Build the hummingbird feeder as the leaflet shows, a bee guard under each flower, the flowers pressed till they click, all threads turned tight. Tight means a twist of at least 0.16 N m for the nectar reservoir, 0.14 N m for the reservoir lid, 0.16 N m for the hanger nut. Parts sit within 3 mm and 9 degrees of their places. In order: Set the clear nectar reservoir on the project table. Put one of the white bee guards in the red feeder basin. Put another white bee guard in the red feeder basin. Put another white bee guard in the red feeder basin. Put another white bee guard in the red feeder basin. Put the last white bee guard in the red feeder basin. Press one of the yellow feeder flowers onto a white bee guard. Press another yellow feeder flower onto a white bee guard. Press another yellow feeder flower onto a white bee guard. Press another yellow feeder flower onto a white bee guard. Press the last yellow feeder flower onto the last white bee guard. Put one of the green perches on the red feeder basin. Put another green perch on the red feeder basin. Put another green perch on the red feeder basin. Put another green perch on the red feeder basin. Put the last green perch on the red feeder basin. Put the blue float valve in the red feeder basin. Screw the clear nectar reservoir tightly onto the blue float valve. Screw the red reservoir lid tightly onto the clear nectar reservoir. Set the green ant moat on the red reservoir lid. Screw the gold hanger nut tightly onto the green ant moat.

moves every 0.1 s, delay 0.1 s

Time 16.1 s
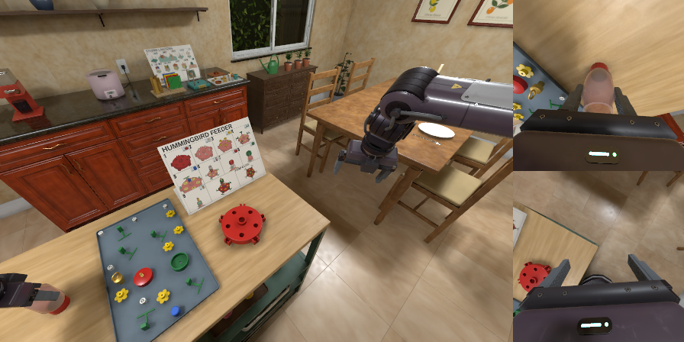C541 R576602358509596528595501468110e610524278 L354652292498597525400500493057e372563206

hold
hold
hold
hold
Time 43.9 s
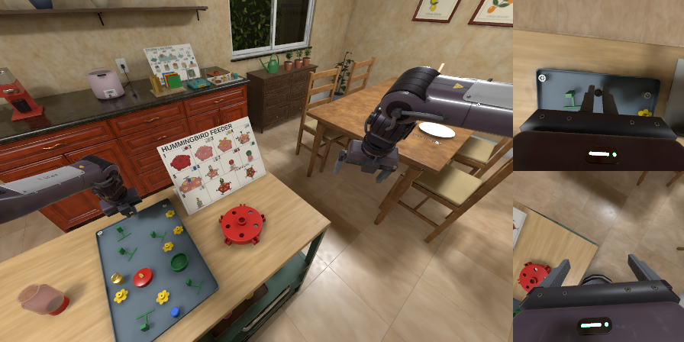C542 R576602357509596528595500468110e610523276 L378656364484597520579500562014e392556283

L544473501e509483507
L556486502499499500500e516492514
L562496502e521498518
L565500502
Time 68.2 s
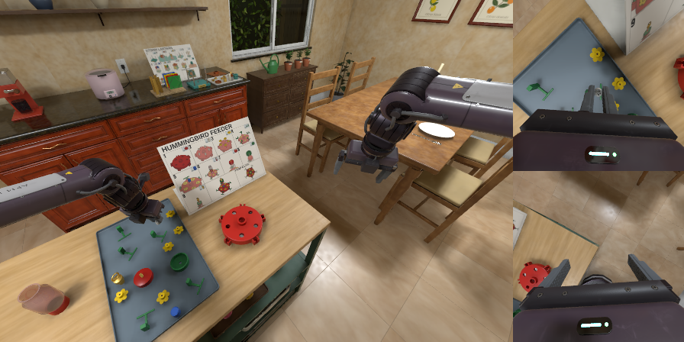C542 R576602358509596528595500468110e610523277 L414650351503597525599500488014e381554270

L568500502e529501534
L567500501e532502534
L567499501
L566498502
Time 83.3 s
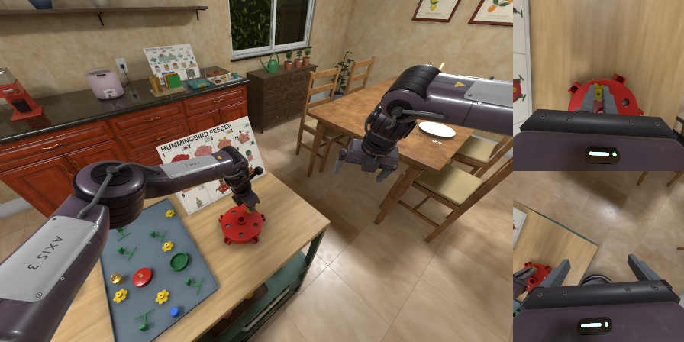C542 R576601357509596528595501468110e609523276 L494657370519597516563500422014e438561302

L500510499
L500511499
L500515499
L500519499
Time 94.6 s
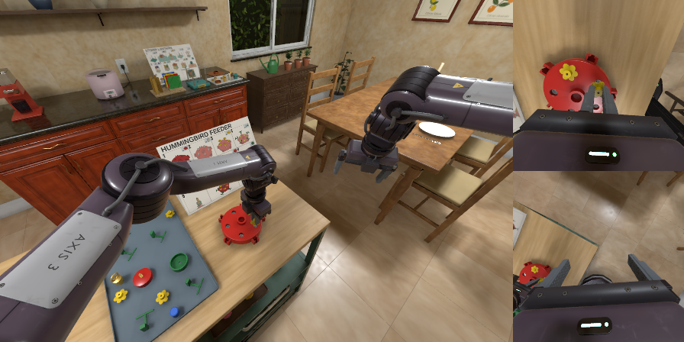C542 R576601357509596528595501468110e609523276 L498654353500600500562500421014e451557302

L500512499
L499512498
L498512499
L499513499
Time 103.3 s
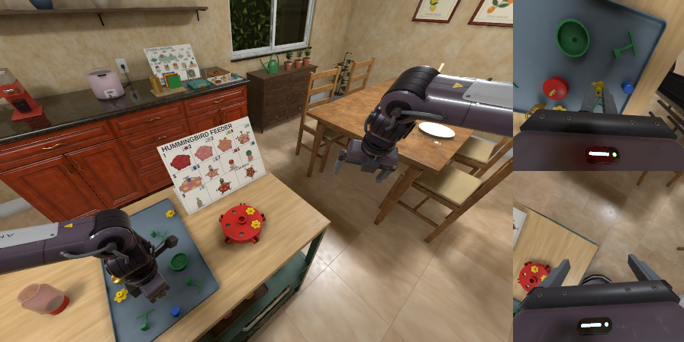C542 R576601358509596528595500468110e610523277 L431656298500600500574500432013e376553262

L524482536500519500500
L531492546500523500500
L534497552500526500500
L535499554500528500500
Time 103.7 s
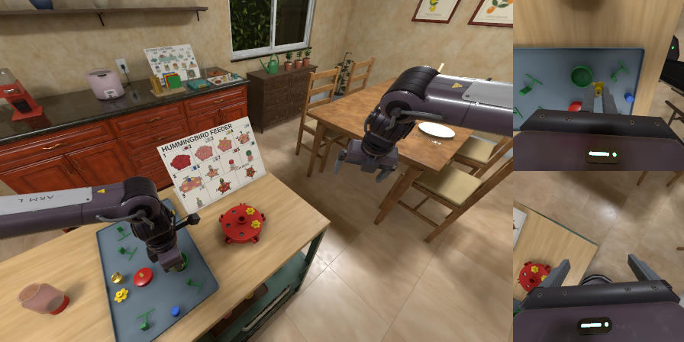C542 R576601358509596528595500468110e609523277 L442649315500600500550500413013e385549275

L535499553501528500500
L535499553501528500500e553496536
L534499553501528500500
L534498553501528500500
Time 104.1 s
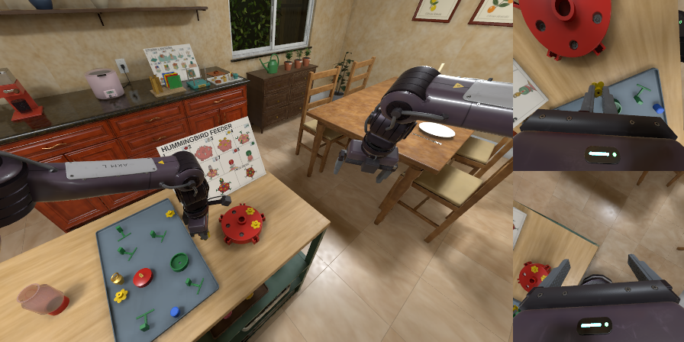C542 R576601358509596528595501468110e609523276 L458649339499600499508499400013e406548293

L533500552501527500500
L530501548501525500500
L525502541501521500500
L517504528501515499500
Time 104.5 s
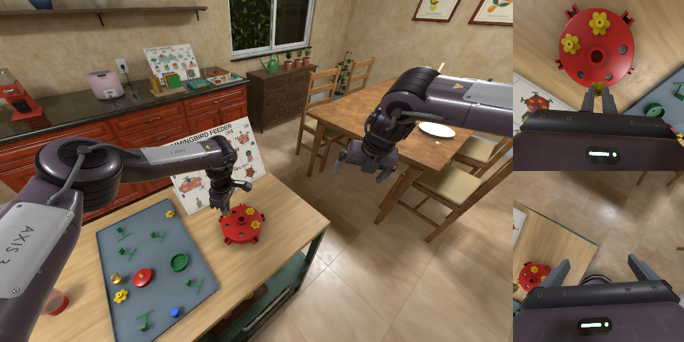C542 R576602357509596528595501468110e609523276 L472650361499600499469499405013e433549302

L510506516501509499500
L502507507501504500500
L499505501
hold
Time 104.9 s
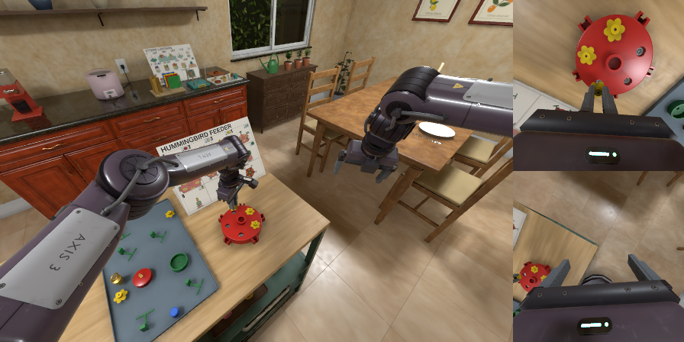C542 R576602357509596528595501468110e609523276 L477653369500600500457500409013e448555302

hold
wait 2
L498499497
L496499496
hold
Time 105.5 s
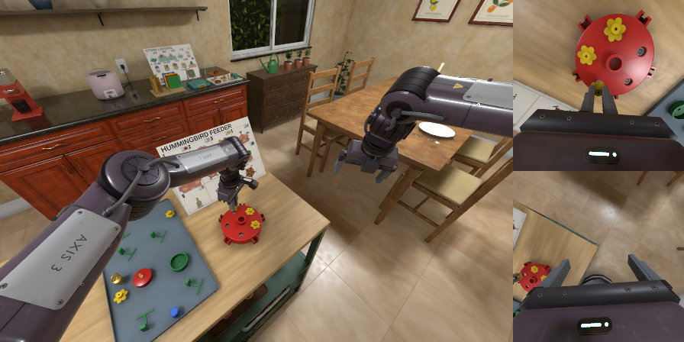C542 R576602357509596528595501468110e609523276 L477653369500600500458500409013e449556302

hold
L499499497
hold
hold
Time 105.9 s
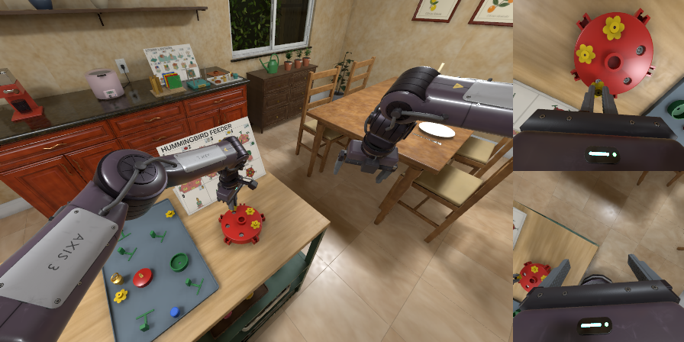C542 R576602357509596528595501468110e609523276 L476653368500600500458500409013e448555303

hold
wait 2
L499501497
L499503497
L500507498
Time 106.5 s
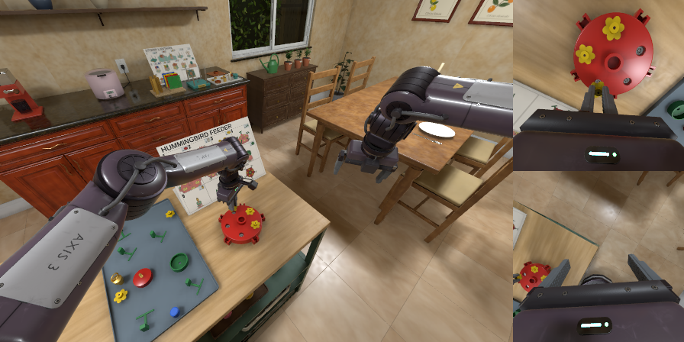C542 R576602357509596528595501468110e609523276 L476654368500600500458500409013e448555303

L500511498500501500500
L499512497
L499512497
L499512497
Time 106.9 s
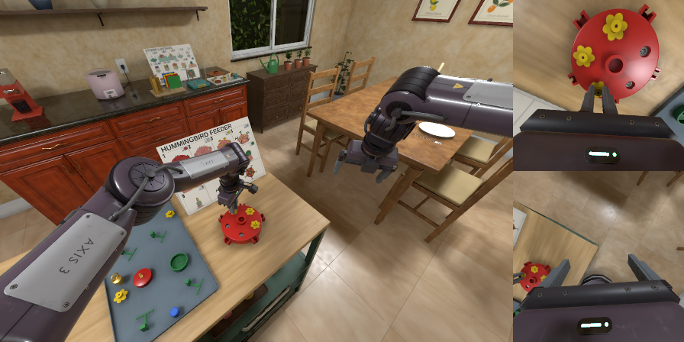C542 R576602357509596528595501468110e609523276 L477659368500600500457500410013e450559302

L499513497
L498516497
L498519497
L498519497
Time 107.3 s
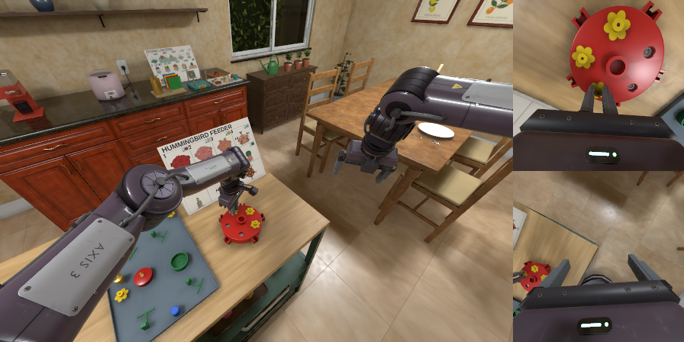C541 R576601358509596528595501468110e609524278 L476661370500600501457501410014e452562303

L499520497
hold
L498519497
L498517497
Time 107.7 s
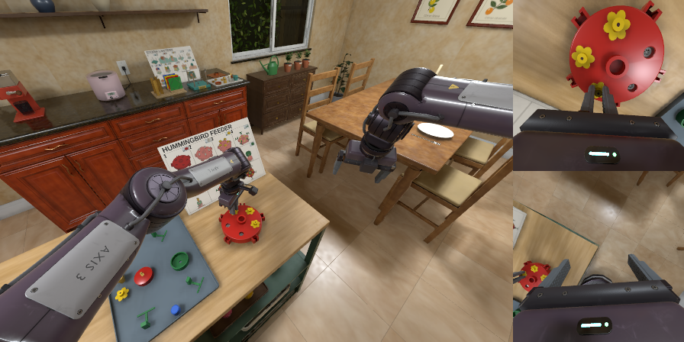C541 R576602359509596528595501468110e608524280 L476661371500600501457501410014e454564304

L499513497
L499506497
L499499497
L499495497
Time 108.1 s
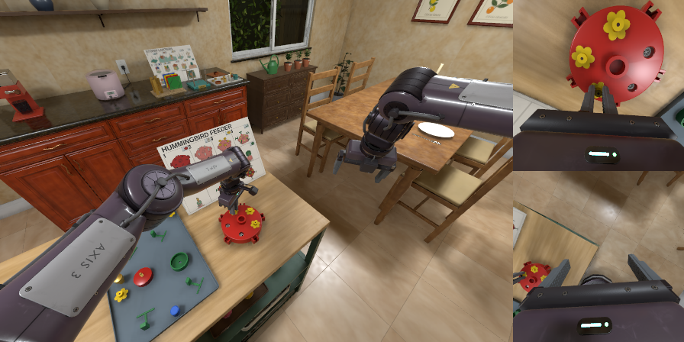C541 R576602358509596528595501468110e608523278 L477661369499600500457500410014e453562302

L499493497
L498492496
hold
hold
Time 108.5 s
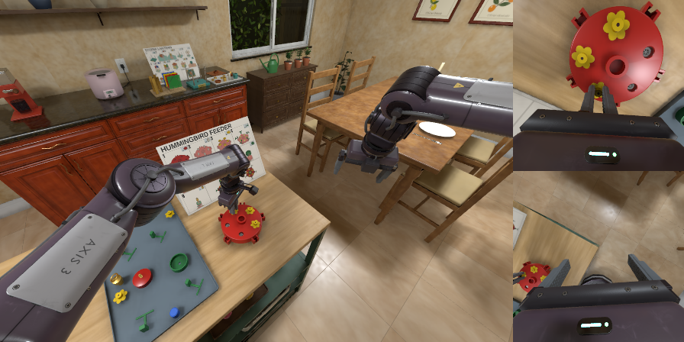C542 R576601357509596528595501468110e609523276 L477659368499600501457500410014e450560302

hold
hold
L499498497
hold
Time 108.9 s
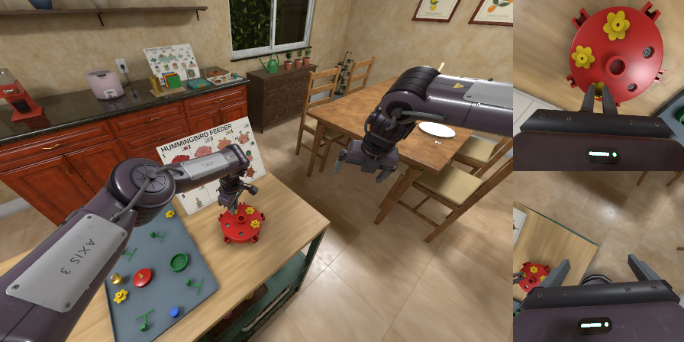C542 R576602357509596528595501468110e609523276 L477659368499600501457500410014e450559302

hold
L499499496
L498501497
L498502497
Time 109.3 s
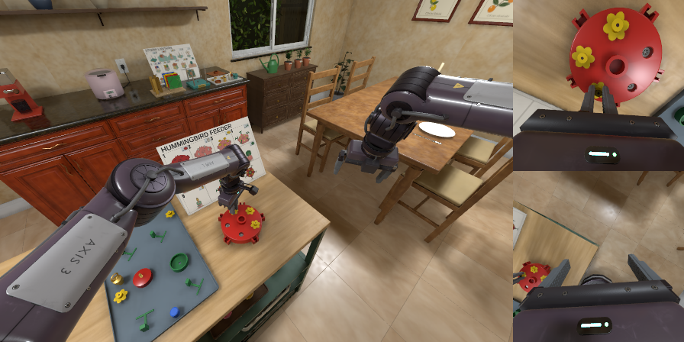C542 R576602357509596528595501468110e609523276 L477660368499600501457500410014e450560302

L499502497499500500512
hold
L499499497
hold
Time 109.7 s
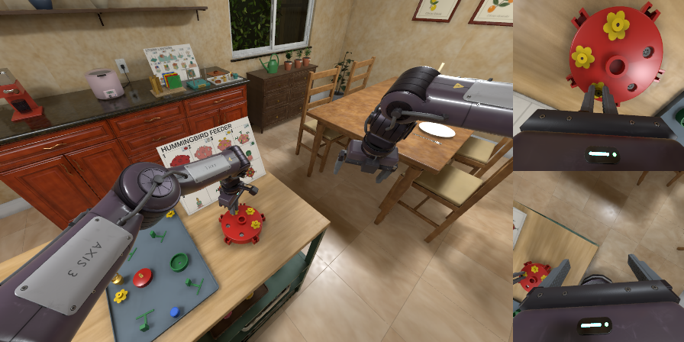C542 R576602357509596528595501468110e609523276 L477661368500600499457499410014e452561302

hold
hold
hold
hold
L498492497
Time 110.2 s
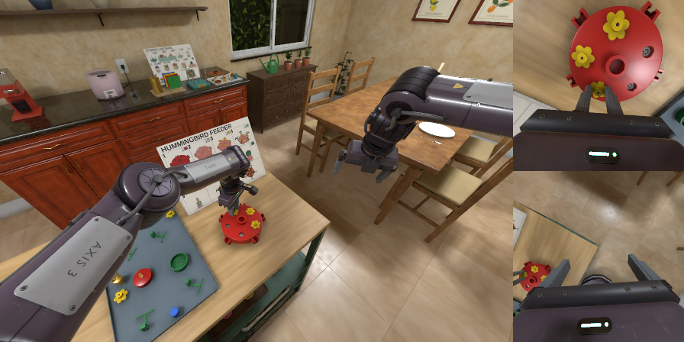C542 R576602357509596528595501468110e609523276 L477660368500600500457499410026e452561302

L497483496500499499500
L492478495500496498500
L484478492499493496505
L471486488497487493500
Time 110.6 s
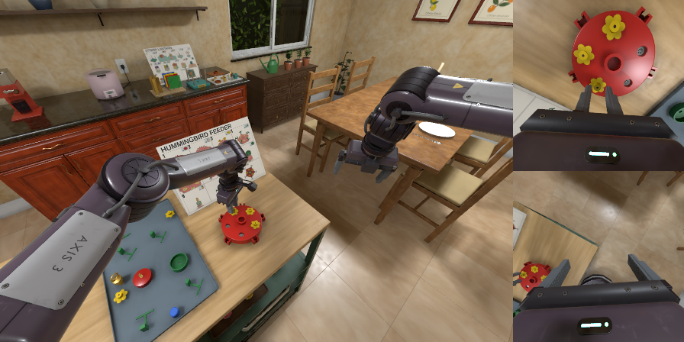C542 R576602357509596528595501468110e609523276 L475655368501600500459500409026e446556303

L459494485496481489500
L450498483497476486500
L444499483498473484500
L442499486500472482500
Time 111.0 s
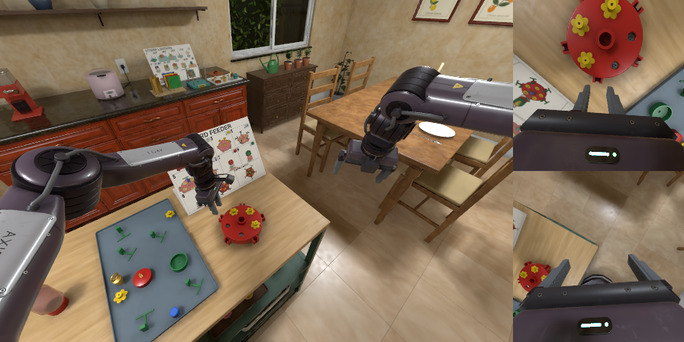C542 R576602357509596528595501468110e609523276 L459651362516599498486500401031e419553299

L441497490502471482500
L440497496503472483500
L441498503505472484500
L446499515506475487500
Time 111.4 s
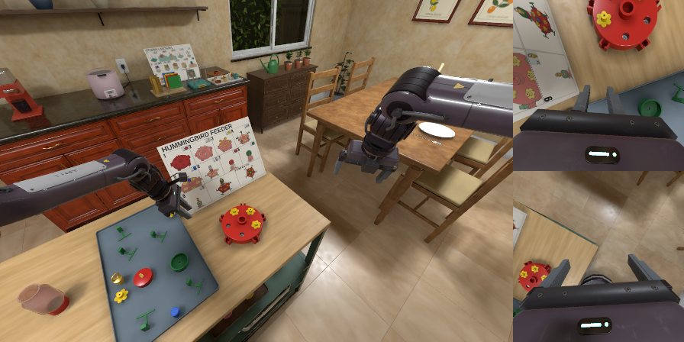C542 R576601357509596528595501468110e610523276 L434650359540591513529500404031e390558281

L453501524506479489500
L468504523505485492500
L481508517503491496500
L492507509502495498500
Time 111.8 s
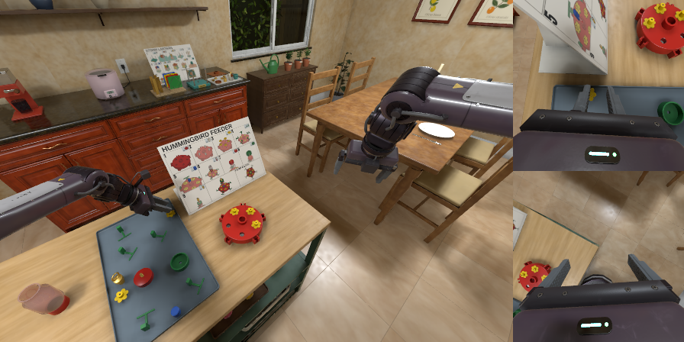C542 R576601358509596528595500468110e610523277 L413651368548581534558500419031e383564272

L499504501
L500501499
hold
hold
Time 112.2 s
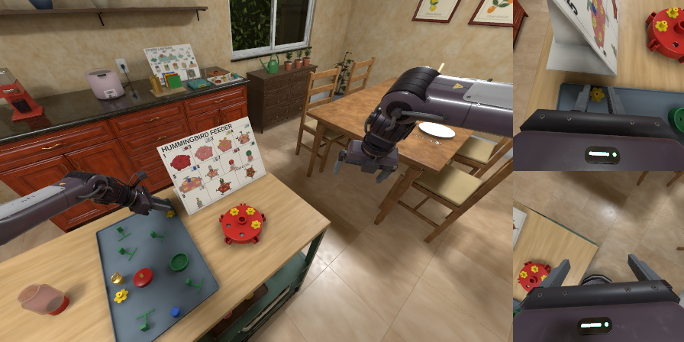C542 R576602357509596528595501468110e610523276 L411653370548579538562500421031e384566273

hold
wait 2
L502498499
L503498499
hold
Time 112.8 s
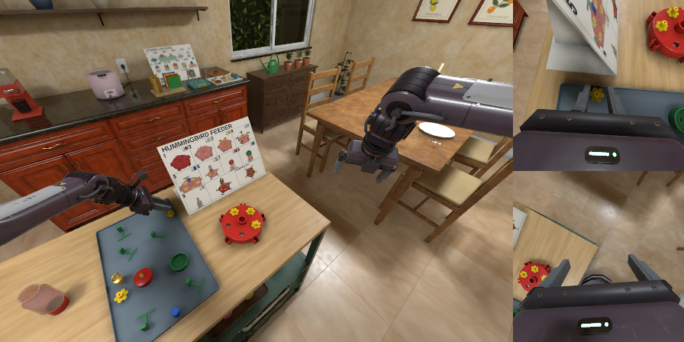C542 R576602358509596528595500468110e610523276 L411653370548579537562500421031e384566273

hold
hold
L500502500
L501506500500501501500
L501511500
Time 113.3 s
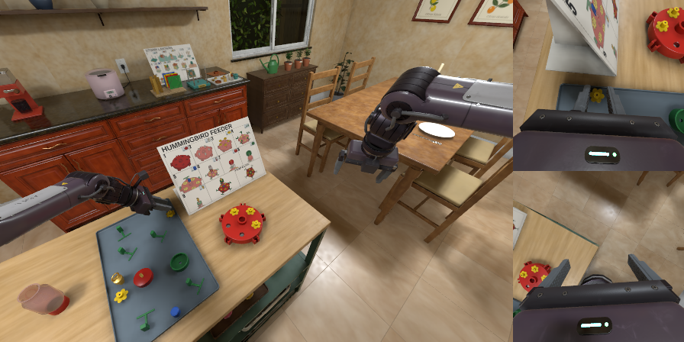C542 R576601358509596528595501468110e610523277 L412654371548580537562500421031e384566274

L501515500
L500517499
L500516499500500500479
L501512499
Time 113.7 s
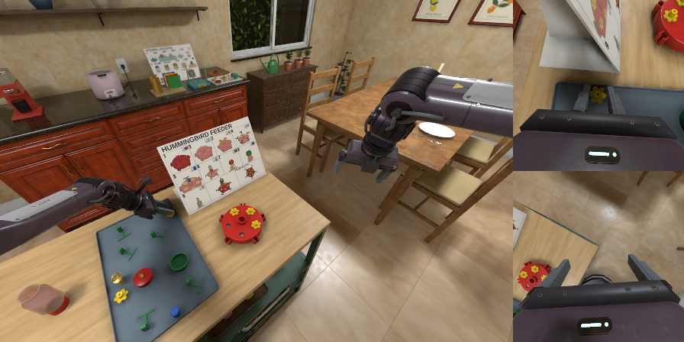C542 R576602358509596528595501468110e610523276 L412661371548580537561500421031e387569276

L501507498
L500502498
hold
hold
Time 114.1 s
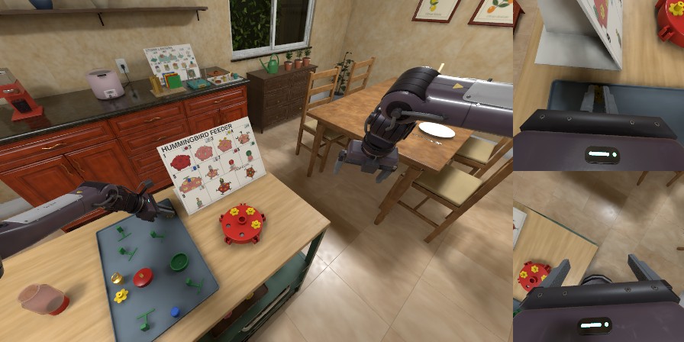C542 R576602358509596528595501468110e610523276 L412664371548580537561500421014e388572277

L501491499
L501482498500500500496
L501470497500500500504
L504464493
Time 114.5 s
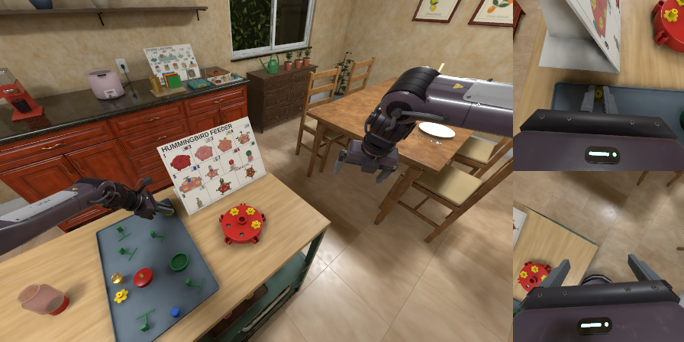C542 R576602357509596528595501468110e610523276 L412659371548580537561500421014e387569275

L512470481
L521481469
L535491464
L548497465
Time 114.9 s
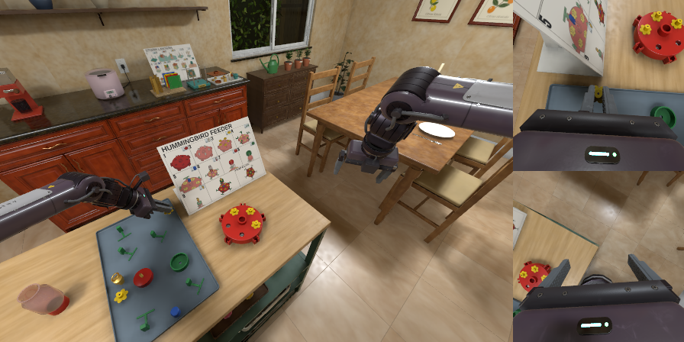C542 R576601358509596528595501468110e610523276 L419648362547580537561501421014e379563266

L557500471
L562500478
L565499484
L565499487
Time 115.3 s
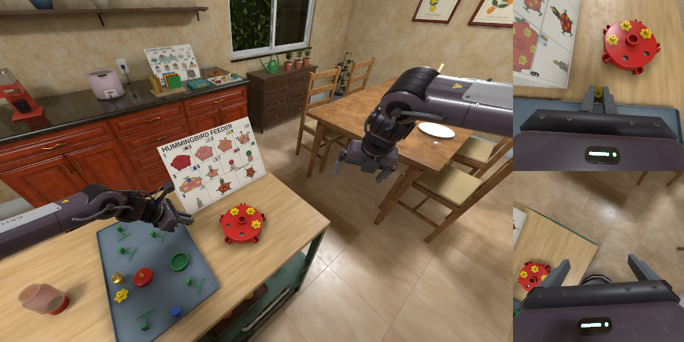C542 R576602358509596528595501468110e610523277 L444648350548580537561500421014e377565262

L566499489e519508528
L565499491e523508531
L559500493e525509530
L550502493e524508526
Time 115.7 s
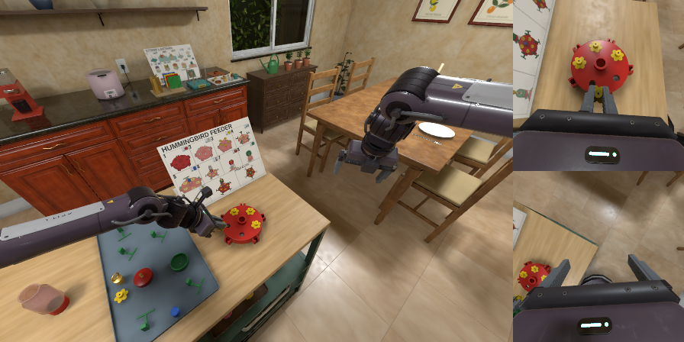C542 R576602358509596528595501468110e609523277 L473648346548580537561500421014e384568272

L535506495
L520508497
L508507497
L501504498
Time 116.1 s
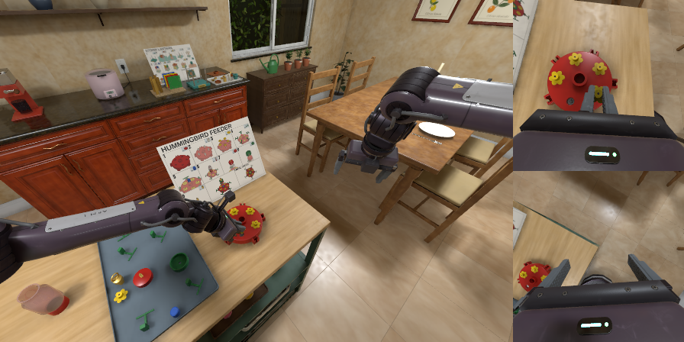C542 R576602358509596528595501468110e609523276 L487651344548580537561500421014e392572281

L499502499
hold
hold
hold
hold
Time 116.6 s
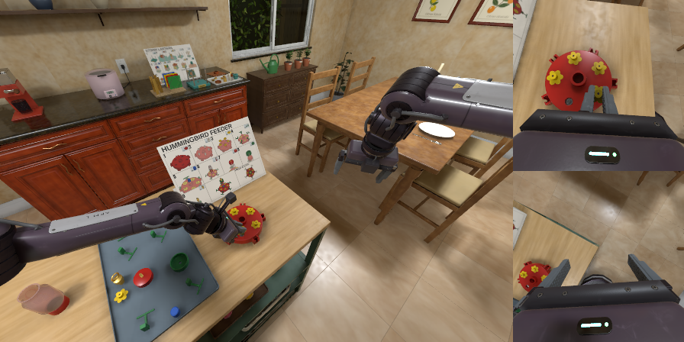C542 R576602358509596528595501468110e609523277 L487652344548580537561500421014e393572281

L499499499500499500500
L498499499
hold
hold
hold
